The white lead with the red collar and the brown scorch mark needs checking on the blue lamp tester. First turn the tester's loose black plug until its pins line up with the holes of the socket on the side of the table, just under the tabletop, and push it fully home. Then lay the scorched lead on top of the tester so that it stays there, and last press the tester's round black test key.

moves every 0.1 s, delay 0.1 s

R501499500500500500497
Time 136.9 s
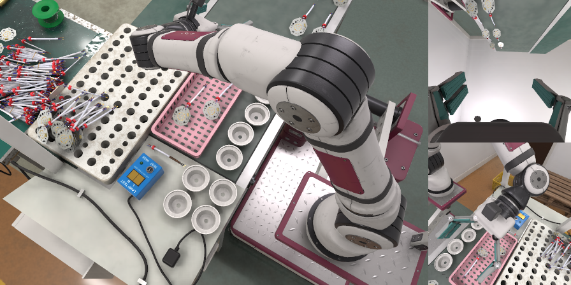C567 R509645395560541568422509563120e534579305

R499502493498500502500
R497508481494499505491
R494514468490499509500
R492519458487499511494
R491521453485498513500
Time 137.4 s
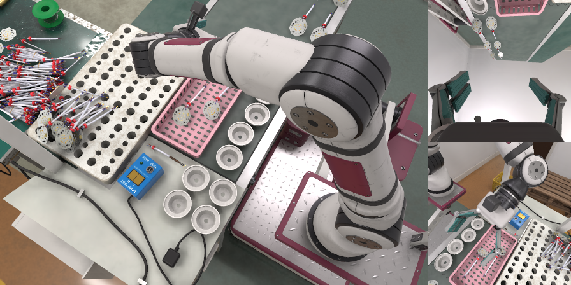C567 R507650384555554564421508561108e537577303

R490523450484498514493
R489523447483498514500
R488524446482498514494
R489524446482499514500
R489523447482499514493
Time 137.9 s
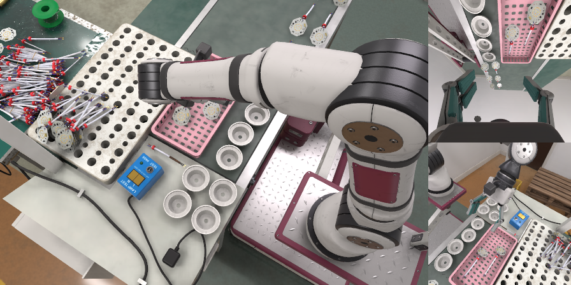C567 R501664356535582546417505555093e547571296

R489523447483498514500
R489523447483498515494
R488523447483498514500
R488523447483498513494
R489523447484499513500
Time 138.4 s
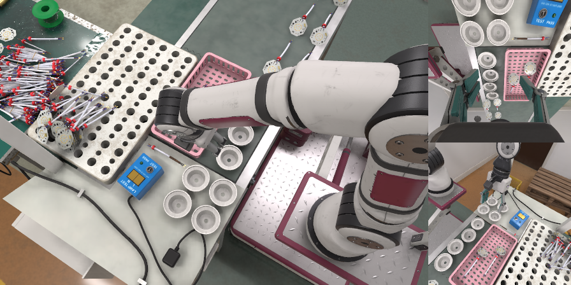C567 R495676330513597522414500552080e555568292

R489523447485499513495
R489523448485498512500
R489523447486498511495
R489522448487498511500e492503506
R489523447487498511496
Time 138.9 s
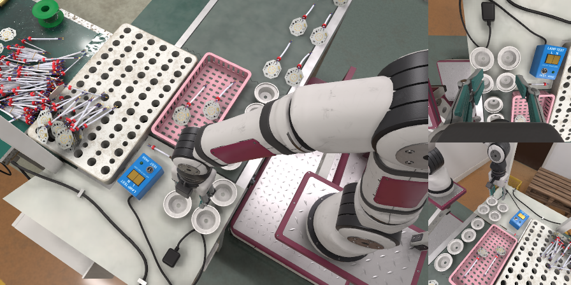C567 R488689301491599496414494550064e556567290

R490521452488499510500
R491519455489499509500
R493514465491499508500
R495511473493499506500
R497506484495499504500
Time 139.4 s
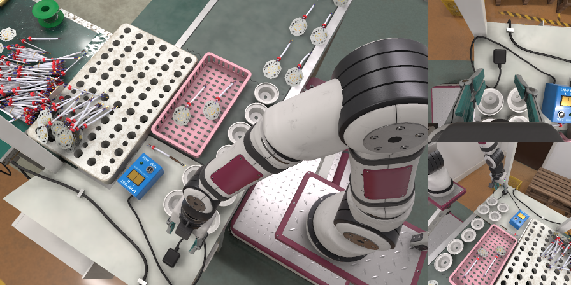C567 R483701274474593475414489550060e548571296

R498501494497499502497
R500498499499500500497
hold
hold
hold
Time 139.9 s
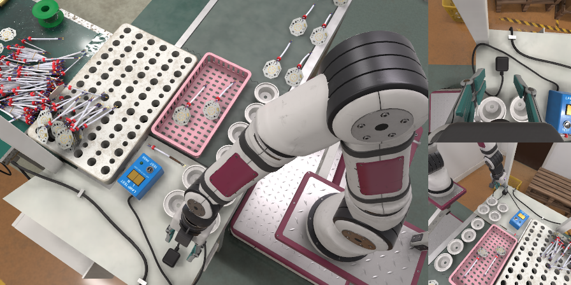C567 R482703271472592473414489550057e545572300

hold
hold
R501497501
hold
R501498501
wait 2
R494506496496499498497
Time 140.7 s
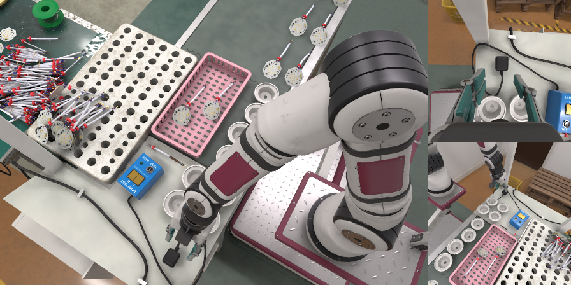C567 R482702272472592472414489550057e545572300

R487514492492499496493
R485520490493500496500
R489522489496500497500
R493519491498500499500
R497513494
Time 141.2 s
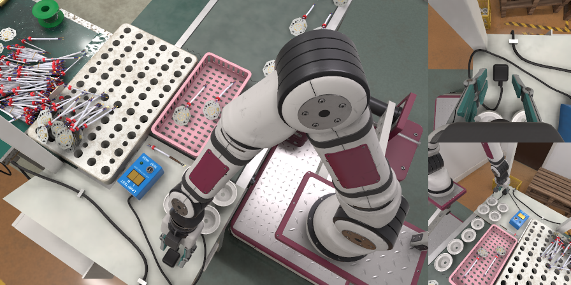C567 R477710268477591464413498550050e532581307

R499506498
R500501499500500500497
R500498500500500500497
R501498500500500500460
R501498501500500501460
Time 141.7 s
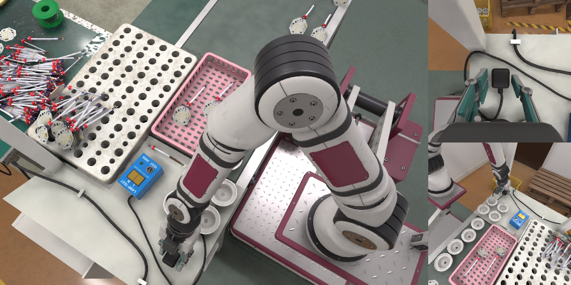C567 R475715266478590463413499550047e528584309

R501498501500500501464
hold
hold
hold
R503485500504498498500
R506472500509495497500
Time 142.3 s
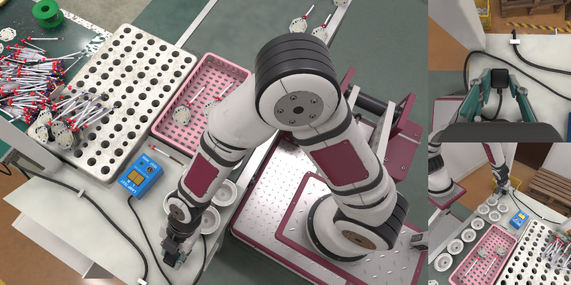C567 R475715266477590464413498550035e528584310

R515469499515491497500
R525475497519487497500e532477448
R532485496520485497500e528485462
R534493495521484498500e523490466
R531500493521485499500e515495468
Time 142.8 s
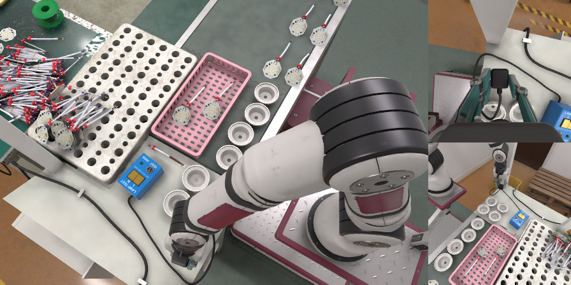C567 R483704265486597483406493534035e542572284

R528505492520486499500e508499468
R526509490520485499500e503503464
R525511488520485500500e500506460
R523513488521486501500e499509456
R522515490521485502500e498514450
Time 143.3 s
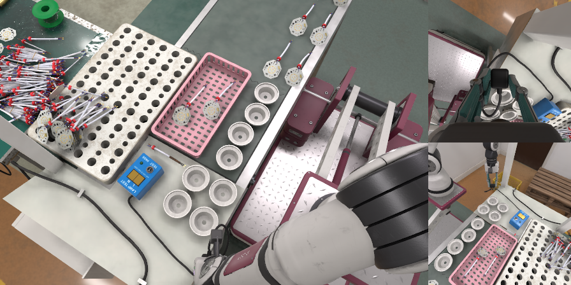C567 R500707259488597520401487500035e547571265

R521518490522483504500e499519443
R520520492521483505500
R517523494520483506500
R513525498519482508500
R511527500519482509500
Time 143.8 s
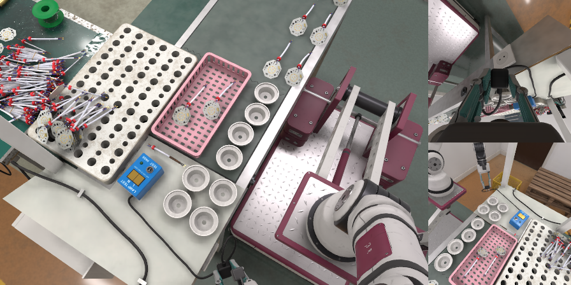C567 R509717255472583548406487468035e547584234

R510528501518482509500
R508529502517482510500
R508530502517481510500
R508529502517482509500
R508527503516483509500
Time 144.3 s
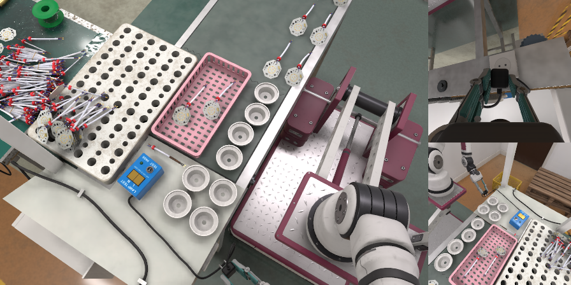C567 R514735254437553557428490431035e560617197

R506523502514485507500
R505518502510489505500
R504512502507493503500
hold
R501501501501499500500
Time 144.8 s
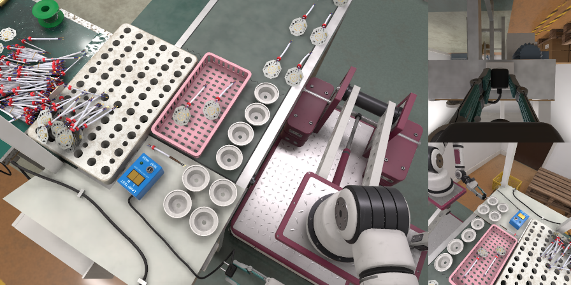C567 R517746254419532549447499415035e576650185

R501499501500500500500
hold
hold
hold
R498498501
R497497502
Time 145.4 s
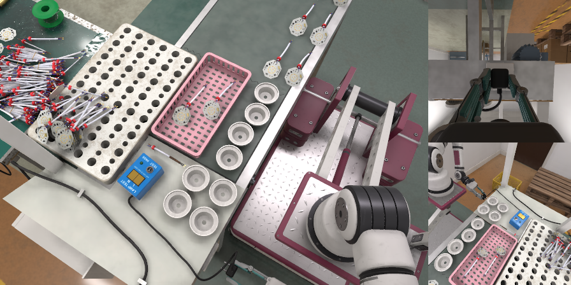C567 R518747255418531549449501414035e576651184

R496497503
R496496503
R496496503500500501500
R496496503
R496497503
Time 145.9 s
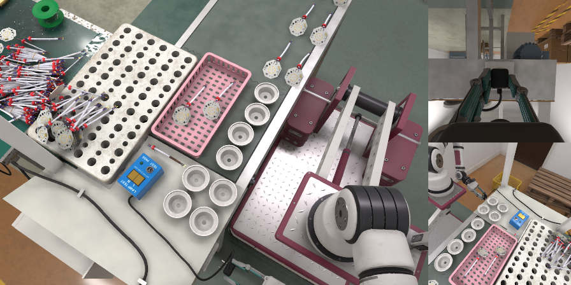C567 R516746255418531549449500414035e575650185

R497497503
R496497503
R496497504
R495498504
R495498503
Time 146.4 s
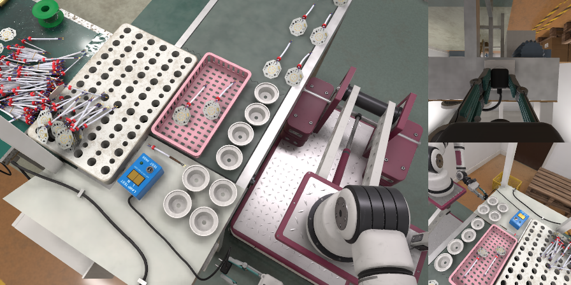C567 R513745257418530549449500414035e574651185

R495499503
R496499504
R496498504
R495498503
R495499503
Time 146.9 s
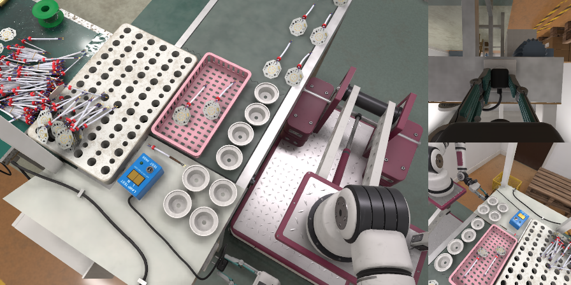C567 R511745259418530549449500414035e572652185

R495499504
R495498504
R495498504
R495498504
R494498505
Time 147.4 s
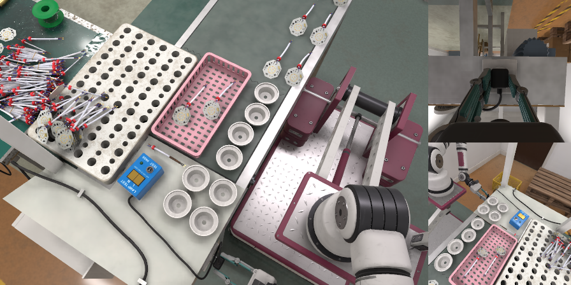C567 R508745260418531548449500414035e570652185

R493498505
R494498505
R493498505
R491498507
R490498508
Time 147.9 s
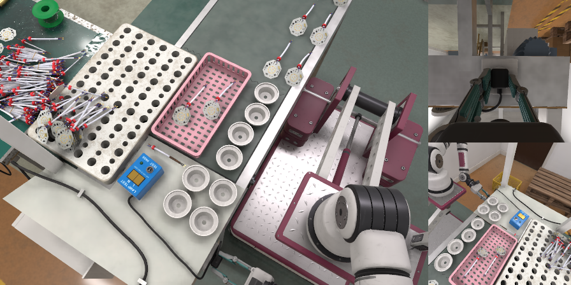C567 R507745261418531548449500414035e569653185

R488498508
R486498509
R485497510
R485497510
R500499501500500500500
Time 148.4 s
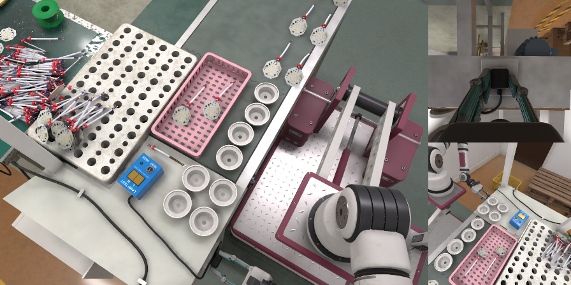C567 R505745261418532548449500414036e568653185

R500498501500500501500
hold
hold
R498498502
hold
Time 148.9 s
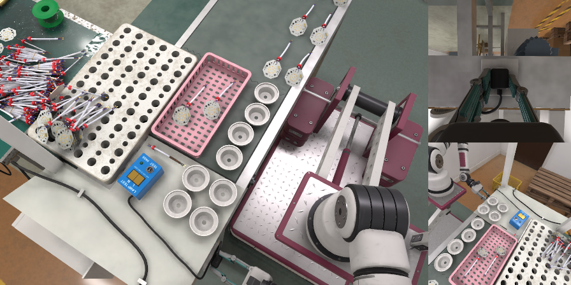C567 R506745261419532548449500414035e568653185

hold
R500497501501500502500
R501497500
hold
hold
R500498501500500500500
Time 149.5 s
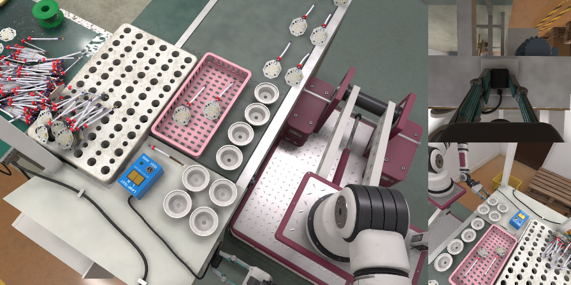C567 R506745261418531549449500414035e568653185

hold
hold
hold
R500499501500500501510
R500499501500500501509
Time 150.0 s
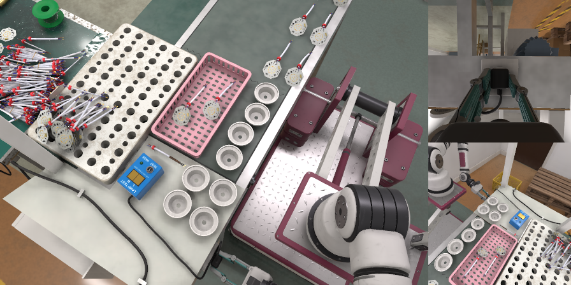C567 R506745261418532548449500414035e568653185

hold
hold
R502498500
R505498498
R507498497500500501500
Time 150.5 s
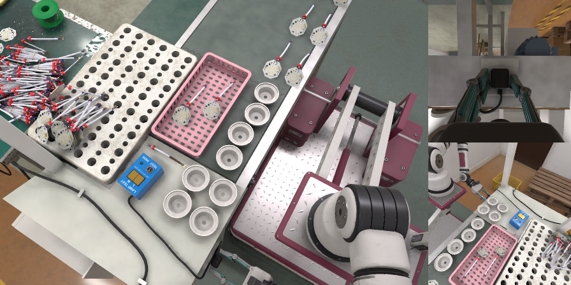C567 R506745261418531549449500414044e568653185

R504498498
hold
hold
R500499501500500500460
R501498500500500500460
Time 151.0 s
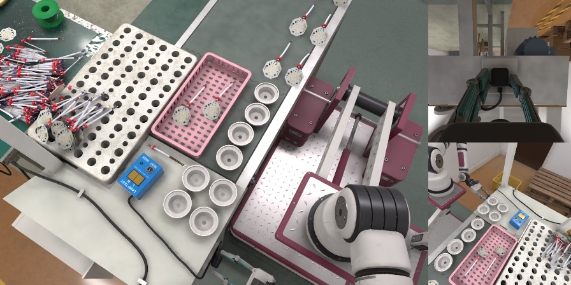C567 R508745260418530549449499414044e570653185

R501498500500500500460
R500498501500500500490
R500498501500500500490
R500498501500500500490
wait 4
R500499501500500500510
R500499501500500500509
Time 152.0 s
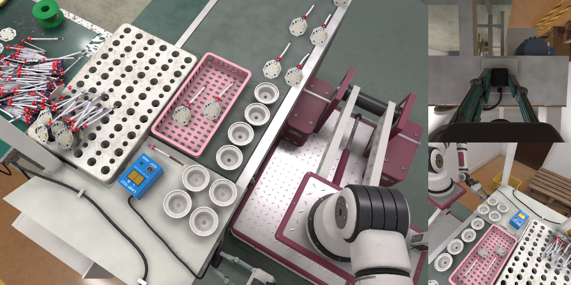C567 R508745260418531549449500414035e570653185

hold
hold
R500498500501500501500
R500499501503499505500
R499500501505499509500
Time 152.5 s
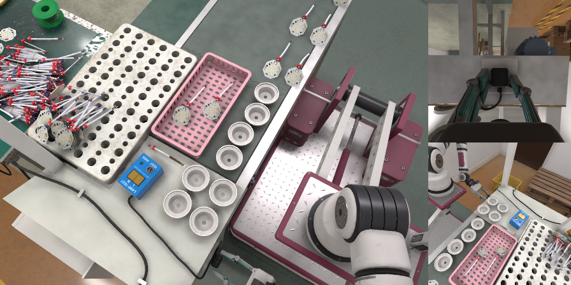C567 R507745260418529549449500414044e570653185

R498500502507500511500
R498500502506500510500
hold
R500498501501500502500
R500498501500500500460
